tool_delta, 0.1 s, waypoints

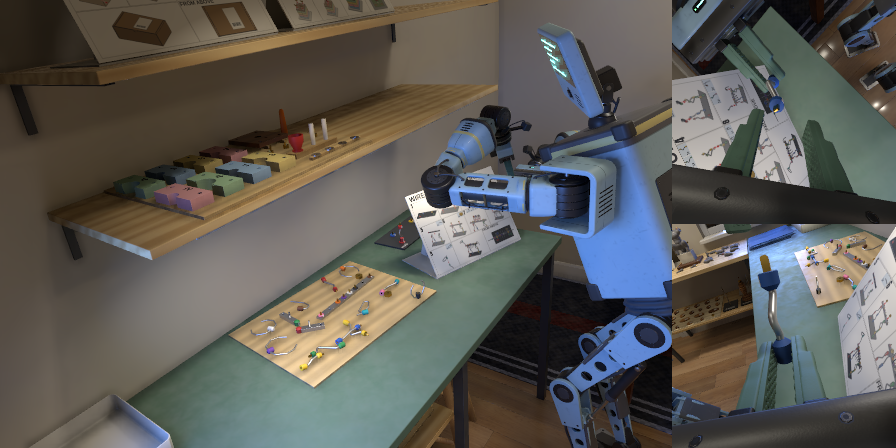R 553 676 1660, -67 30 -68, -70 4 71, 15. L 506 581 1615, 30 93 23, -12 28 -95, 36. Base. Camera 916, -5 40 92, 99 12 0

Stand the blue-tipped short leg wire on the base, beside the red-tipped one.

R500500500500500500485 L500501499500500500500 B500500390
